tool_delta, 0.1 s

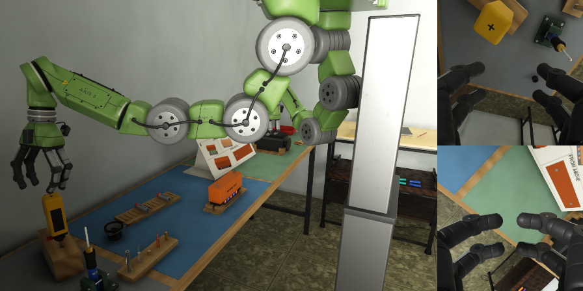R 208 384 1383, -12 94 33, -32 -35 88, 14, tips 18 -15 131, 18 15 131, -18 14 130, -18 -15 130. L -426 313 698, -9 98 -16, 97 5 -25, 59, tips 19 38 147, 18 -37 147, -18 -38 147, -18 37 146. Base. Camera 599, 0 30 95, 100 2 0

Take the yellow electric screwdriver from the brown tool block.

R500500500500500500501t500501500i500500500m500500500r500500500 L527486509504498532499t500500500i500500500m500501499r500501500 B500500500
